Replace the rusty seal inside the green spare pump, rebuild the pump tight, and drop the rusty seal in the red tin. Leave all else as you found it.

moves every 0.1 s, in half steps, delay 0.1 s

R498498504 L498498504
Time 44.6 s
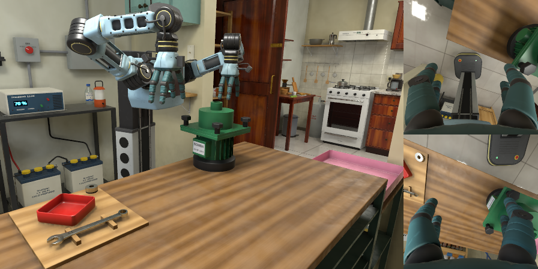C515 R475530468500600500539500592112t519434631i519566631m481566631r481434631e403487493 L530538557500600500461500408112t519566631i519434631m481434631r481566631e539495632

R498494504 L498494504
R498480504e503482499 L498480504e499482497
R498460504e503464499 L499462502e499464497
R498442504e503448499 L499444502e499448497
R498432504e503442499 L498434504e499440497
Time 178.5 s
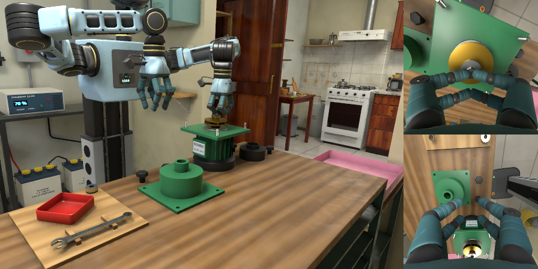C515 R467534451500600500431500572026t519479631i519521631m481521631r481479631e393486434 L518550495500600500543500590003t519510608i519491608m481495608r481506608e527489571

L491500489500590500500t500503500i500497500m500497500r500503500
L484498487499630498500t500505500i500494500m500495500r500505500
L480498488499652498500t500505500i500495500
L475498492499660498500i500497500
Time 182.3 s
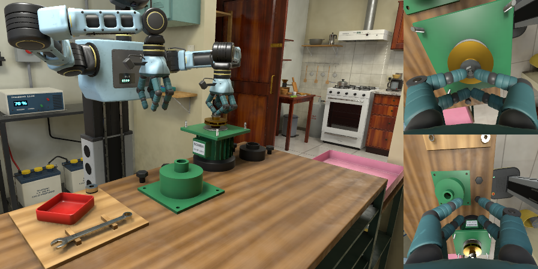C515 R467534451500600500431500572026t519479631i519521631m481521631r481479631e392486434 L518550500500600500445500584009t519512609i519487609m481493609r481507609e529498576

L494498508500454500500
L489498512500412500500r500497497
L483500514500374500500
L478500514500352500500t500498500r500498499
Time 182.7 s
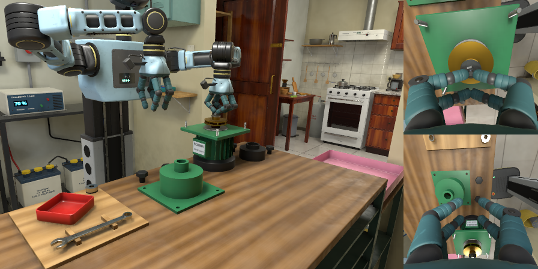C515 R467534451500600500431500572026t519479631i519521631m481521631r481479631e392486434 L517550500500600500431500572004t519510608i519490608m481494608r481507608e529498576

L474500509500340500500i500503500e500492503
L473500505500336500500e497486497
L472502498500334500500
L475502492500334500500
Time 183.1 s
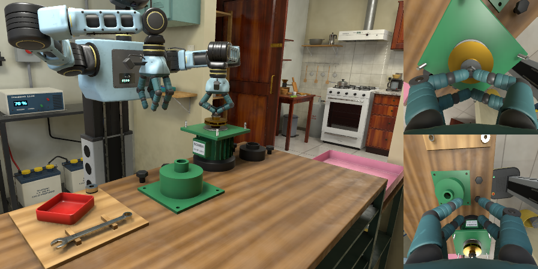C515 R467534451500600500431500572026t519479631i519521631m481521631r481479631e393486434 L514550502500600500400500499004t519510608i519490608m481494608r481507608e529497577

L478502487500334500500
L482502481500334500500
L488502479501334502500
L492502478500334503500e492488475
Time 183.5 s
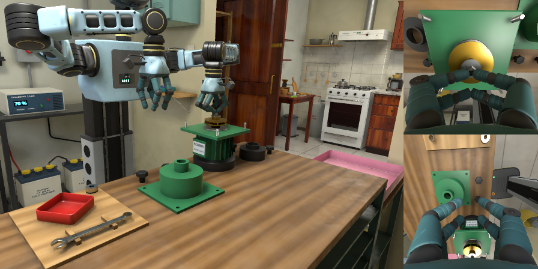C515 R467534451500600500431500572026t519479631i519521631m481521631r481479631e393486434 L510550500500600500438500422004t519510608i519490609m481494608r481507608e529495575

L498502476498334501500t500497498i500503498m500503498r500497498
L503502476500332500500
L510502478500332500500t500496498i500505497m500504497r500496497
L516502481500332500500
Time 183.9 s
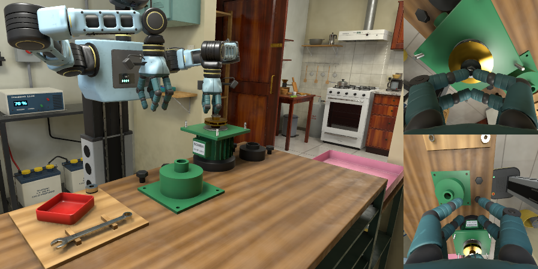C515 R467534451500600500431500572026t519479631i519521631m481521631r481479631e393486434 L509550496500600500522500402004t519510608i519490608m481494608r481506608e527493571

L520502486500334500500i500506497m500505497r500495497
L523502491498334501500t500495497i500507496m500506496r500494496
L526502496498334501500e496486495
L527502501498334501500i500508495m500507495r500493495e498488501
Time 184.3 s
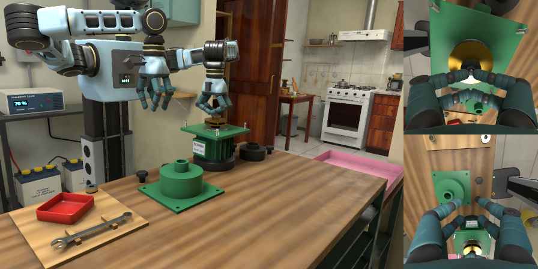C515 R467534451500600500431500572026t519479631i519521631m481521631r481479631e393486434 L511550493500600500590500456004t519510608i519490608m481494607r481506607e526492568

L525502508500334500500e499486508
L524502513500334500500t500494496i500509494m500508494r500492494
L521502516500340500500
L518502519499352498500
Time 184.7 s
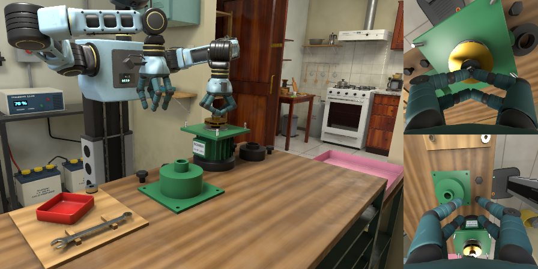C515 R467534451500600500431500572026t519479631i519521631m481521631r481479631e392486434 L515550493500600500591500542003t519510608i519490608m481495607r481506607e526490569

L511502517499394498500
hold
hold
L501502504500492500500
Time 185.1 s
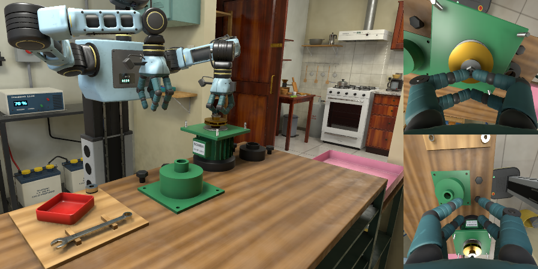C515 R467534451500600500431500572026t519479631i519521631m481521631r481479631e392486434 L518549495500600500546500589003t519510608i519490608m481495607r481506607e527489571

hold
hold
Lt500495497i500507496m500507496r500494496
L500500503500506500500t500498499i500503499m500502499r500498499
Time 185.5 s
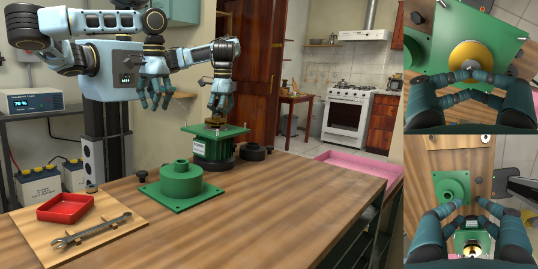C515 R467534451500600500431500572026t519479631i519521631m481521631r481479631e393486434 L518549495500600500543500590003t519510608i519490608m481495607r481506607e527489571

L497500497500536500500t500501500i500499500m500499500r500501500
L494500492500574500500t500504500i500497500m500497500r500503500
L487500490499614498500t500506500i500495500m500495499r500505499
L481498490499642498500
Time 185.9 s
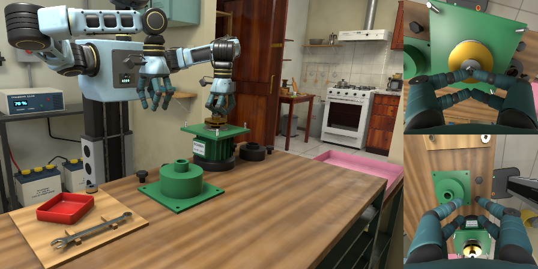C515 R467534451500600500431500572026t519479631i519521631m481521631r481479631e393486434 L517550494499600500561500579006t519512608i519489608m481493608r481508608e527489571

L477498491499658498500t500501500i500496500
L472500495499664498500i500499500m500496500r500503500
L473498499499666498500m500496501r500503501e498506488
L473500505500666500500t500500501r500503502
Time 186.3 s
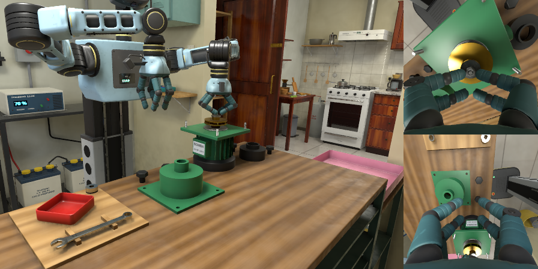C515 R467534451500600500431500572026t519479631i519521631m481521631r481479631e392486434 L514549493500600500600500509013t519514608i519485608m481488607r481512607e526491569

L473498512500666500500t500501501i500500501
L477500517500666500500m500498501r500502501
L481500521500666500500m500499501
L487500524499666498500
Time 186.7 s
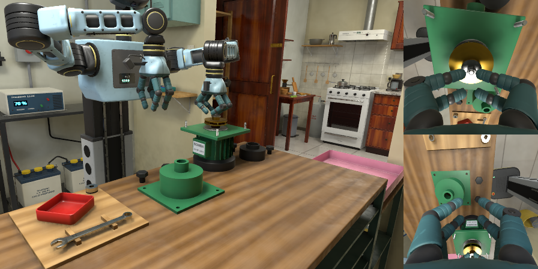C515 R467534451500600500431500572026t519479631i519521631m481521631r481479631e392486434 L510550494500600500569500428013t519515609i519485609m481486608r481514609e527492569

L492500528500666500500
L496500529500666500500
L502498527500666500500e507506523
L506498526500666500500
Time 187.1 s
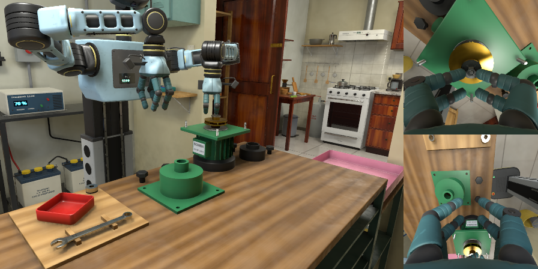C515 R467534451500600500431500572026t519479631i519521631m481521631r481479631e392486434 L509550498500600500487500401014t519515609i519485609m481485609r481515609e528495572

L512498524500666500500
L517500520500664500500
L519500516500652500500
L518500511499632498500
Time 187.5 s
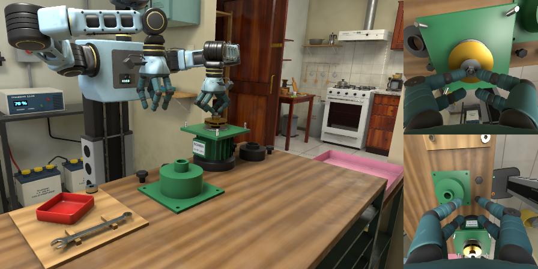C515 R467534451500600500431500572026t519479631i519521631m481521631r481479631e392486434 L511550501500600500415500448014t519515609i519485609m481485609r481515609e529496575

L514500507499592498500
L507502505
L503502503500522500500
hold
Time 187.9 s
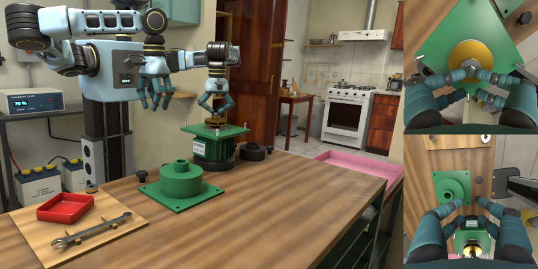C515 R467534451500600500431500572026t519479631i519521631m481521631r481479631e393486434 L513550502500600500400500494014t519515609i519485609m481485609r481515609e529497577

L498500501
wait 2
Lt500495500i500505500m500505500r500495500
L498498501500498500500
Lt500495500i500505500m500505500r500495500
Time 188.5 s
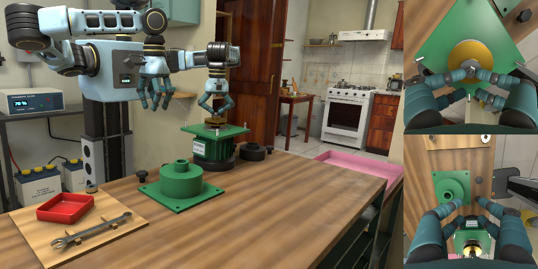C515 R467534451500600500431500572026t519479631i519521631m481521631r481479631e393486434 L513550502500600500400500496012t519514609i519486609m481486609r481515609e529498577

Lt500501500i500500499m500505500r500495500
L498500501500498500500i500499499m500505500r500495500
Lm500505500r500495500
L497500503500496500500t500499500i500502499m500500499r500500499
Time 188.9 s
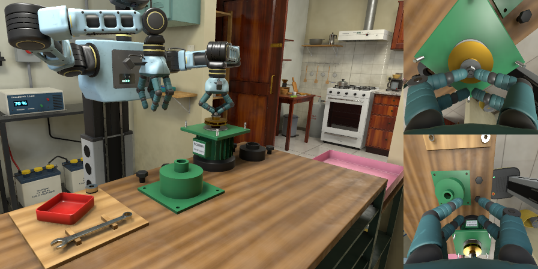C515 R467534451500600500431500572026t519479631i519521631m481521631r481479631e393486434 L513550502500600500400500495009t519512609i519487610m481492609r481508609e529498577

Lt500497499i500505498m500501498r500499498
Lt500496498i500506497m500502497r500498497
L498498501500498500500m500503498r500497498
hold
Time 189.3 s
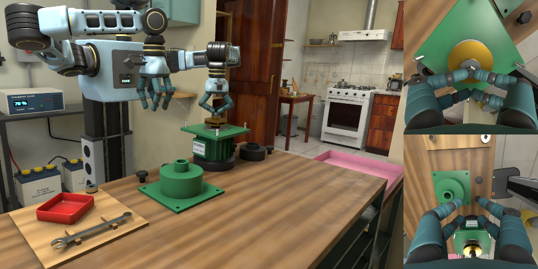C515 R467534451500600500431500572026t519479631i519521631m481521631r481479631e393486434 L513550502500600500400500493006t519511609i519489609m481493608r481507608e529498577

L497500503500490500500i500503499
L492502499500456500500t500498499i500504498m500503498r500497498e498490494
L485500497500414500500m500504498r500496498
L481500493500374500500t500497499i500505498
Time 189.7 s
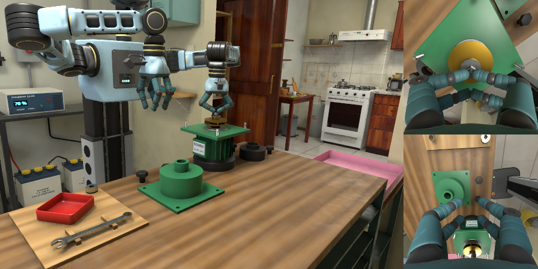C515 R467534451500600500431500572026t519479631i519521631m481521631r481479631e393486434 L513550502500600500401500487004t519510608i519490608m481494608r481506608e529497577

L480500488500350500500
L481500484500340500500
L485502479500336500500i500505497m500504497
L491502477500334500500
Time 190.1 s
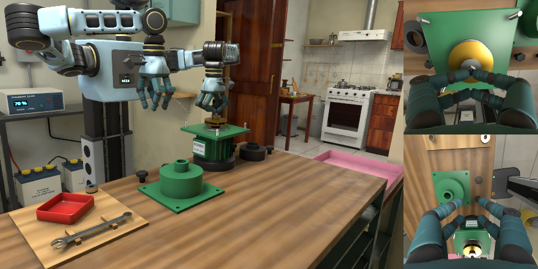C515 R467534451500600500431500572026t519479631i519521631m481521631r481479631e393486434 L510549500500600500434500425003t519510608i519490608m481494608r481506608e529495575

L495502475500334500500
L503502476500334500500e491488474
L507502478500334500500e491484477
L513502481498332501500
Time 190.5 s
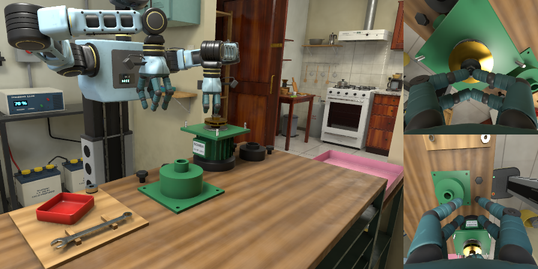C515 R467534451500600500431500572026t519479631i519521631m481521631r481479631e393486434 L509549496501600500516500401003t519510608i519490608m481494608r481506608e527494571

L518502484498332501500
L522502489498334501500
L525502495498334501500
L524502501500340500500
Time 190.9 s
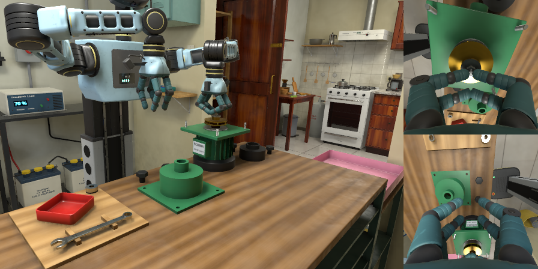C515 R467534451500600500431500572026t519479631i519521631m481521631r481479631e393486434 L511549493500600500587500451003t519510608i519490608m481494608r481506608e526492568

L522502505500354500500
L515498505500396500500
L508496506499440498500
L504492505
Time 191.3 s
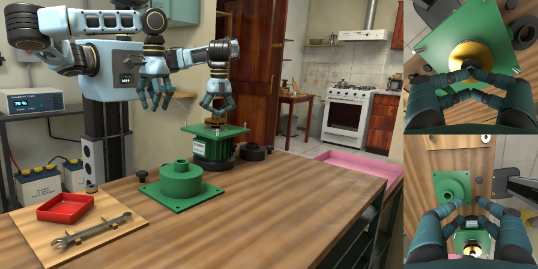C515 R467534451500600500431500572026t519479631i519521631m481521631r481479631e392486434 L515549493500600501596500528003t519510608i519490608m481494608r481506608e526491568

L500488503
L500484503
L500482503
L500486503498500501500
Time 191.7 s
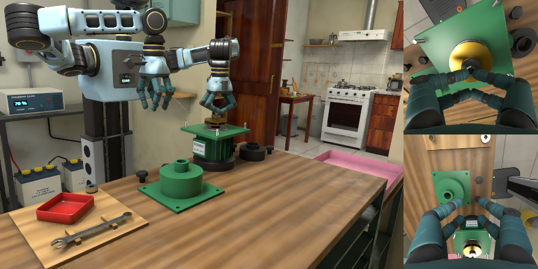C515 R467534451500600500431500572026t519479631i519521631m481521631r481479631e392486434 L515548493501600500592499538003t519510609i519490608m481494608r481506608e526490569

hold
hold
hold
hold
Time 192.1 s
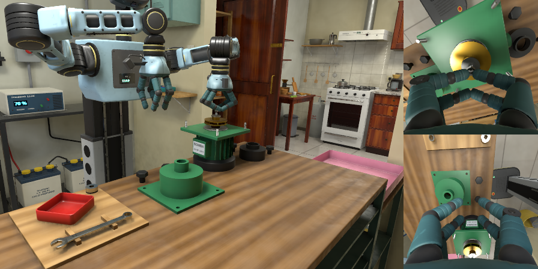C515 R467534451500600500431500572026t519479631i519521631m481521631r481479631e392486434 L515546493500600500592500538003t519510609i519490608m481494608r481506608e526490569

L500480506
L505466512500504500500
L522476542500518500500
L544506573500532500500
L563544602500546500500e523522598
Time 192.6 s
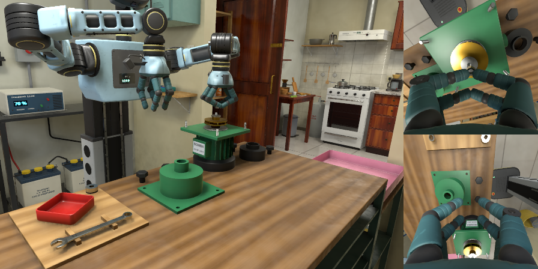C515 R467534451500600500431500572026t519479631i519521631m481521631r481479631e392486434 L516543494500600500593500536003t519510609i519490608m481494608r481506608e526489571

L571572618502552499500
L572588622502554499500
L572594622502554499500
L572596622502554499500
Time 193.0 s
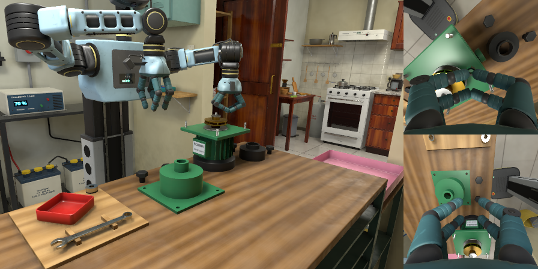C515 R467534451500600500431500572026t519479631i519521631m481521631r481479631e392486434 L527552511500600499599500511003t519510609i519490608m481494608r481506608e530493587

L571596621500556500500
L572598622502556499500
L572598622502556499500
L571600621502554499500
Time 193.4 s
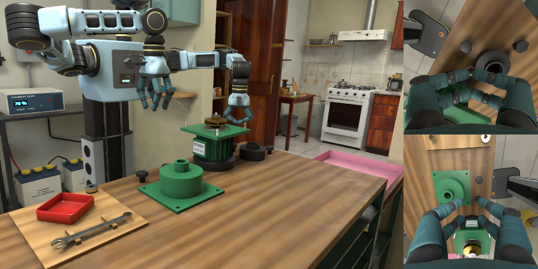C515 R467534451500600500431500572026t519479631i519521631m481521631r481479631e392486434 L538567529500600499598500481003t519510609i519490608m481494608r481506608e529501605

L567602613502550499500
L552606589502540499500e487522534
L535604560502526499500
L516588531502514499500
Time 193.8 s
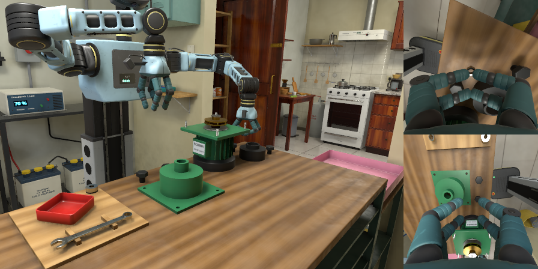C515 R467534451500600500431500572026t519479631i519521631m481521631r481479631e393486434 L549583547499600500590500456003t519510609i519490608m481494608r481506608e525506616

L506566513
L500538503
hold
L497504500499500498500
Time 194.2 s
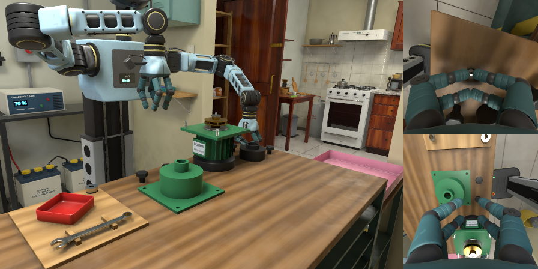C515 R467534451500600500431500572026t519479631i519521631m481521631r481479631e393486434 L552595551500600500587501450003t519510609i519490608m481494608r481506608e526508615

hold
L498500501
hold
Li500504498m500503498
Lt500499499i500501499m500501499r500499499
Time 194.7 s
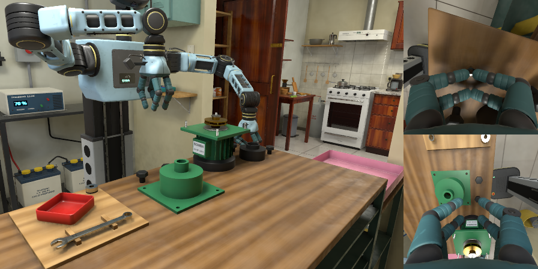C515 R467534451500600500431500572026t519479631i519521631m481521631r481479631e393486434 L552596551500600500587500450003t519510608i519490608m481494608r481506608e526509615

Lt500501500i500499500m500499500r500501500
Lt500504500i500496500m500497500r500503500
L497496500t500506500i500494500m500495500r500505500
L497474500t500516502i500484502m500483501r500517501
L495444497t500524512i500474513m500471512r500529512
L487404485t500529520i500467522m500465522r500535522
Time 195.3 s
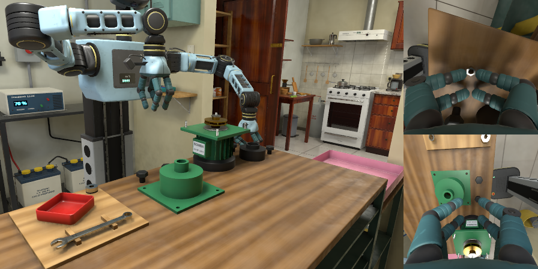C515 R467534451500600500431500572026t519479631i519521631m481521631r481479631e393486434 L552595551500600500587500450016t519517609i519484609m481488608r481512608e526508616

L476372468t500523519i500476519
L456360443i500486511
L441362421t500507504i500492504m500491504r500509504
L428370403m500495502r500505502e522456434
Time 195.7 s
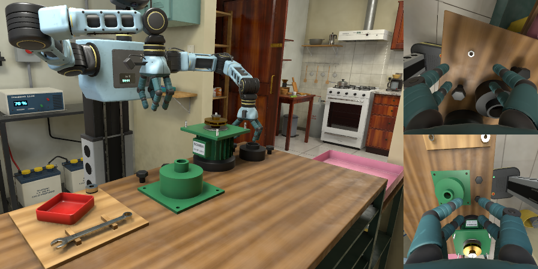C515 R467534451500600500431500572026t519479631i519521631m481521631r481479631e393486434 L549579547501600499587499450076t519547630i519454630m481455629r481545629e525505617

L422376396
L419376393
L417378392
L417378392
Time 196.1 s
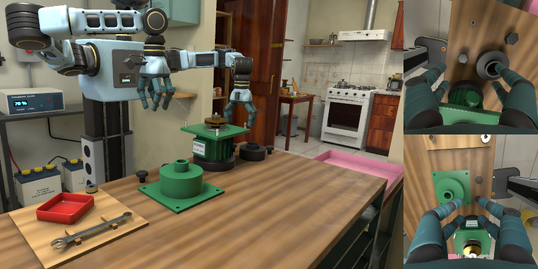C515 R467534451500600500431500572026t519479631i519521631m481521631r481479631e393486434 L538559531501600500587499450084t519550631i519450631m481450631r481550631e528498607

L419380393
L418382391e491440384
L418394391e481440382
L419440395
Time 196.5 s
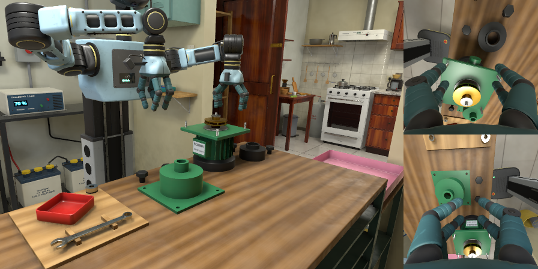C515 R467534451500600500431500572026t519479631i519521631m481521631r481479631e393486434 L526540514501600500587500450084t519550631i519450631m481450631r481550631e529490590

L427494405
L447540432
L470562462
L488552486
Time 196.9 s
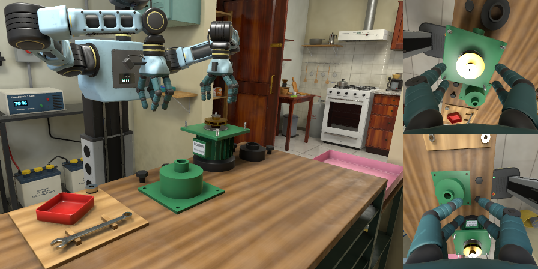C515 R467534451500600500431500572026t519479631i519521631m481521631r481479631e393486434 L515535499500600501587500450084t519550631i519450631m481450631r481550631e526485574

hold
hold
hold
hold
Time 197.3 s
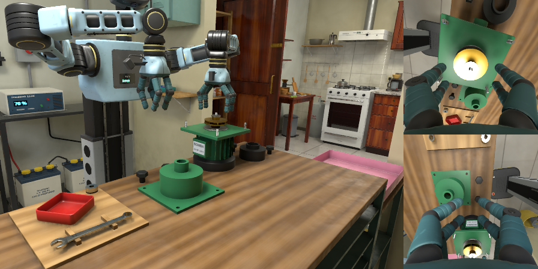C515 R467534451500600500431500572026t519479631i519521631m481521631r481479631e392486434 L513541497500600500587500450084t519550631i519450631m481450631r481550631e526487572

L498500501
L498502501
L500514503
L500528506
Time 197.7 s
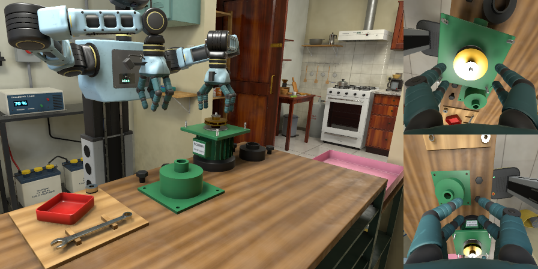C515 R467534451500600500431500572026t519479631i519521631m481521631r481479631e392486434 L513542496500600500587500450084t519550631i519450631m481450631r481550631e526487572

L501546507
L500558506
L501558504
L500550503
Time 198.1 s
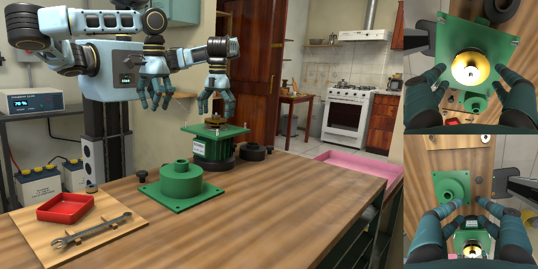C515 R467534451500600500431500572026t519479631i519521631m481521631r481479631e392486434 L513547497500600500587500450084t519550631i519450631m481450631r481550631e527490572

L500532503
hold
hold
hold
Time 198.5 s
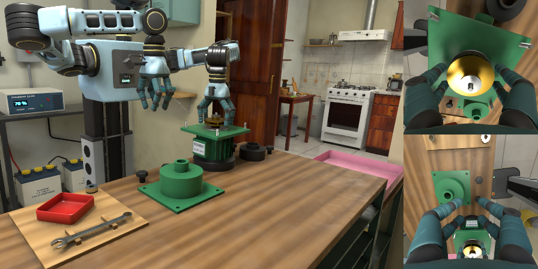C515 R467534451500600500431500572026t519479631i519521631m481521631r481479631e392486434 L514554497500600500587500450084t519550631i519450631m481450631r481550631e528493572

hold
Rt500493500i500507500m500506500r500493500 L498500501t500495500i500505500m500505500r500495500
hold
Lt500495499i500505500
Lt500495494i500505497m500505497r500495497
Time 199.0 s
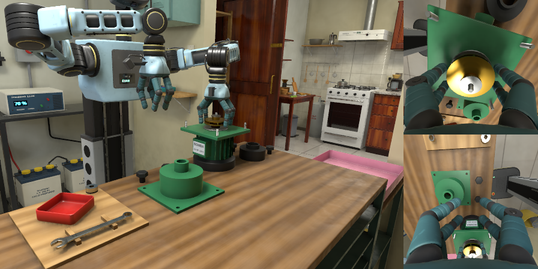C515 R467534451500600500431500572034t519474631i519525631m481525631r481475631e392486434 L513554497500600500587500450078t519546631i519452631m481453631r481547631e528493572

Lt500494491i500505495m500505495r500495495
Lt500495491i500506491m500506491r500494491
Lt500500502i500504495r500495491
Li500500502m500500502r500495492
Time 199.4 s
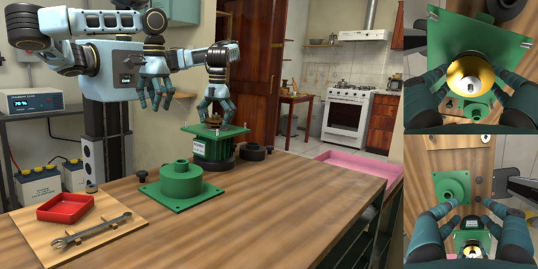C515 R467534451500600500431500572039t519472631i519528631m481527631r481472631e392486434 L514554497500600500587500450068t519541623i519457627m481457627r481541627e528493572

Lt500495499i500505501m500505502r500496502
R501500504 L500496503t500489495i500513500m500513501r500489503
R513500518 L498484504t500485493i500521496m500521497r500483502
R533500535 L500466503t500487496i500521496m500521496r500481498
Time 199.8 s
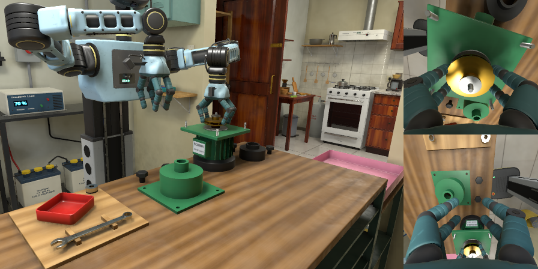C515 R467534451500600500431500572039t519472631i519528631m481527631r481472631e393486434 L513554497500600500587500450065t519540624i519459626m481459627r481539624e528493572

R560500564 L498436504
R584500589 L502414509
R602502608 L518416534t500488498
R612502617 L542430562
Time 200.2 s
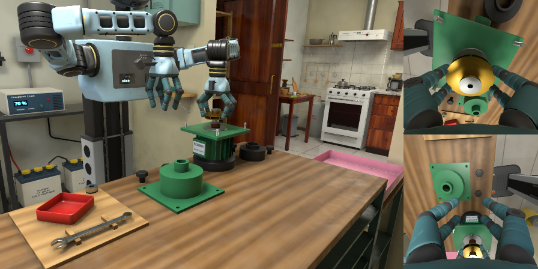C515 R475534458500600500431500572039t519472631i519528631m481527631r481472631e402484436 L514547497500600500587500450063t519539623i519459626m481460627r481538625e527490573

R616502622502500499500 L562456592
R616502624e629492584 L573478608e511504606
R615502623 L577492616e506510613
R614504621 L577500618e499514613
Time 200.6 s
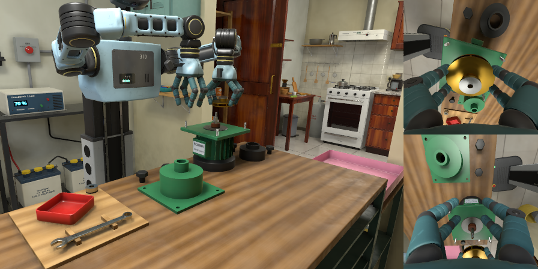C515 R493534476499600500431500572039t519472631i519528631m481527631r481472631e422483446 L522539508500600499587500450063t519539623i519459626m481460627r481538625e529488585

R611506618 L577502618
R604512611 L576502617
R578526583 L572500609
R548538554 L563500599
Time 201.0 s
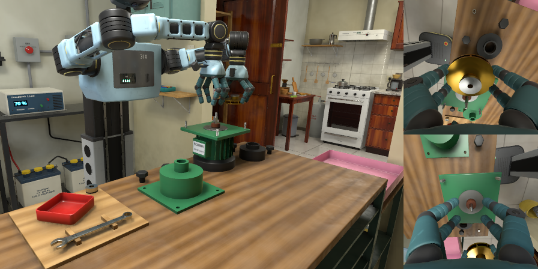C515 R511535494499600500431499572039t519472631i519528631m481527631r481472631e440484464 L534539526500600499587500450063t519539623i519459626m481460627r481538625e528491603

R521534524 L549500576
L533498554
L519498531
hold
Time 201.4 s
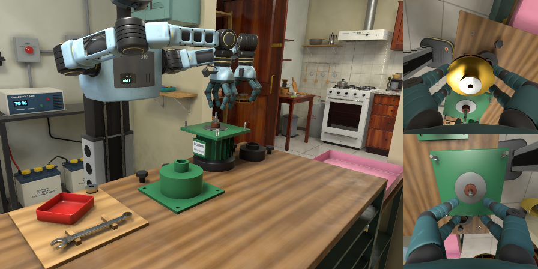C515 R517540501500600500431500572039t519472631i519528631m481527631r481472631e446487471 L543540540500600499587500450063t519539623i519459626m481460627r481538625e526494614

hold
hold
hold
hold
